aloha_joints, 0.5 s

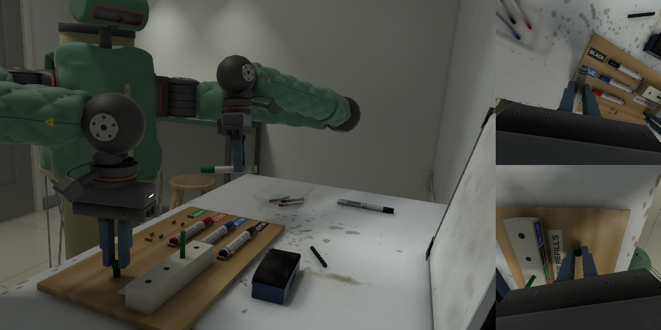R joints 94 35 -95 100 92 -87 102, 792 -88 43, 0 0 -100, -61 -79 0, 14. L joints 85 56 -73 132 86 -99 -55, 602 213 128, 17 1 -99, 77 -62 12, 15. Torso joints 456. Base. Camera 1359 -171 320, -86 46 -22, 46 89 5
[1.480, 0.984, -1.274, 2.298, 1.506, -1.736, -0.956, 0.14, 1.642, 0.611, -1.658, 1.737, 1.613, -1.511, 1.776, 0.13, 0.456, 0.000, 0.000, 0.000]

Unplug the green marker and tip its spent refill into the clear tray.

[1.309, 1.305, -1.179, 2.200, 2.042, -1.555, -0.775, 0.00, 1.640, 0.610, -1.659, 1.735, 1.612, -1.509, 1.775, 0.00, 0.455, 0.000, 0.000, 0.000]
